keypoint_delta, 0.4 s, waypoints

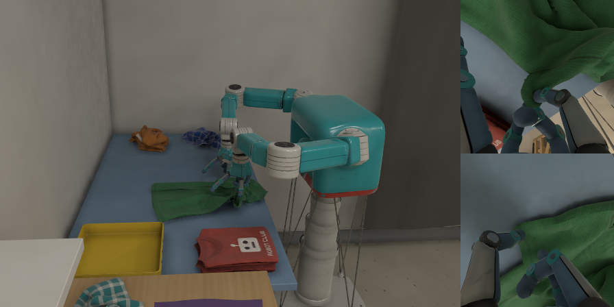R 15 746 1572, 0 100 0, 17 0 -99, 26, tips 0 -30 123, -17 0 79, 0 10 123, -98 0 106. L 61 699 1320, 1 100 0, -12 0 99, 0, tips 0 3 120, 99 0 106, 0 -10 124, 17 0 79. Base. Camera 786, 2 38 92, 100 -4 0

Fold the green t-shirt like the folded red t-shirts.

R500501500500499504501499495t500500500i500500501m500500500r500500500 L501501498499501498498500498t500497498i499500500m500510495r500500501 B500500500
